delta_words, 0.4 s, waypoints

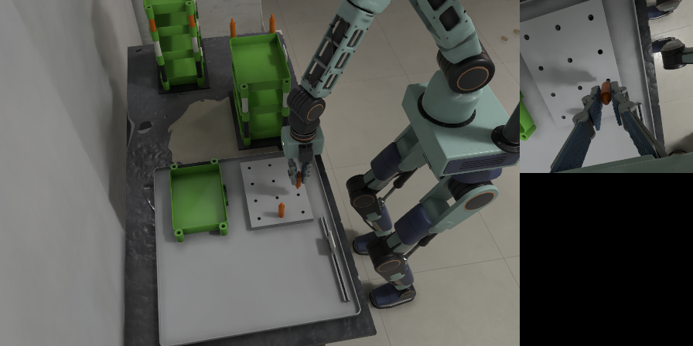R 95 1024 764, 0 100 1, 99 0 17, 15. Base. Camera 1128, -1 80 60, 100 1 0

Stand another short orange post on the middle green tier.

R left 52 up 115 away 71 tipaway 0 close 15
